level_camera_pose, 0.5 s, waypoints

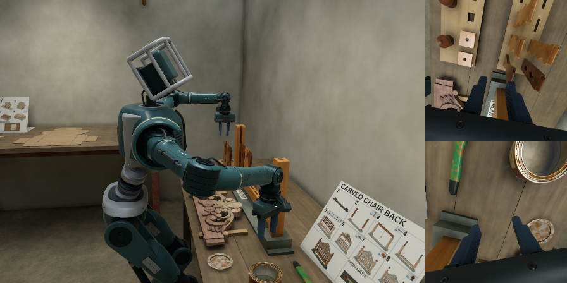R 196 579 952, 0 100 0, -77 0 -64, 50. L 75 448 1787, 0 100 -1, 98 0 18, 30. Base. Camera 1419, 1 27 96, 100 -2 0
R549645488500600500423500436050 L519612697500600499598500518030 B500500500

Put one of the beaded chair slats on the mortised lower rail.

L523626728500600500598500518030
